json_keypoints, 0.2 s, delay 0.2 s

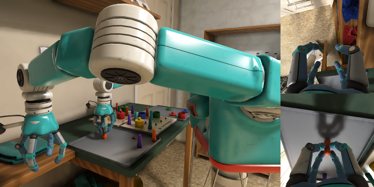R 521 -147 49, 0 0 -100, -90 -44 0, 19, tips 0 -16 123, 16 0 124, 0 17 124, -17 0 124. L 576 244 111, 0 0 -100, 99 13 0, 60, tips 0 37 123, 37 0 123, 0 -37 123, -37 0 123. Base. Camera 289 676 363, 8 -98 -16, -100 -8 1
{"right": {"points": [520.8, -147.3, 169.3, 538.2, -138.8, 49.3, 503.3, -155.7, 49.3], "thumb": [0.0, -15.5, 123.4], "index": [15.7, 0.0, 123.6], "middle": [0.0, 16.6, 123.7], "ring": [-17.2, 0.0, 123.6]}, "left": {"points": [575.1, 243.7, 231.3, 615.1, 249.6, 111.5, 536.0, 239.0, 111.2], "thumb": [0.0, 36.6, 123.2], "index": [36.6, 0.0, 122.9], "middle": [0.0, -36.6, 123.1], "ring": [-36.7, 0.0, 123.2]}, "base": [0.0, 0.0, 0.000]}

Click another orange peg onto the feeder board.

{"right": {"points": [520.3, -147.5, 168.8, 529.3, -143.1, 48.8, 511.2, -151.8, 48.8], "thumb": [0.0, -11.2, 122.6], "index": [10.1, 0.0, 122.8], "middle": [0.0, 11.1, 123.0], "ring": [-11.5, 0.0, 122.9]}, "left": {"points": [575.0, 243.7, 231.4, 615.1, 249.6, 111.6, 535.8, 239.0, 111.2], "thumb": [0.0, 37.3, 123.3], "index": [37.3, 0.0, 123.2], "middle": [0.0, -36.7, 123.0], "ring": [-36.7, 0.0, 123.1]}}
